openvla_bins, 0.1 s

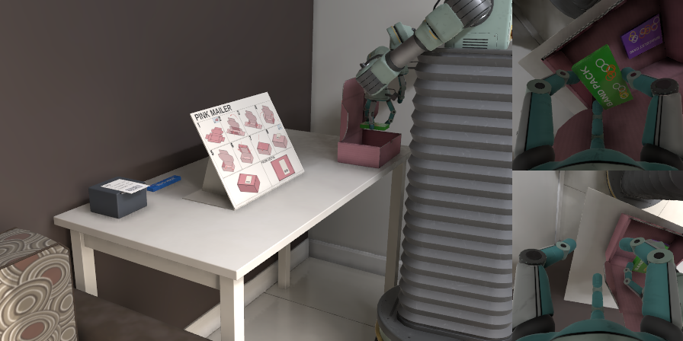R 530 -282 2282, 0 95 30, -69 22 -69, 73, tips 0 -44 147, 39 22 147, -39 22 146. L 447 -176 2206, 0 95 30, -51 26 -82, 64, tips 0 46 147, 31 -19 146, -32 -18 146. Base. Camera 1373, 0 -95 -30

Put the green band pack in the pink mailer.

128 128 128 128 128 128 131 128 128 128 128 128 128 128 128 128 128 132 130 128 128 128 87 128 128 128 128 128 128 128 128 128 128 128 128
